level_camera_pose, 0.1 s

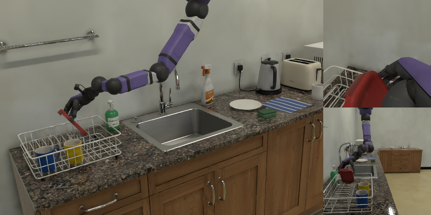R -485 581 1593, -51 81 -29, -53 -2 85, 92, tips 14 -8 122, 22 100 120, 4 98 123, -13 92 119, -28 92 103. Base. Camera 786, -2 34 94, 100 6 0
R379645648449581471447498585092t500500500i500500500m500500500r500500500l500500500 B500500500

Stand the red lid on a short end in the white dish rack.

R381645650444577468448498585078t502549497i499473503m500482499
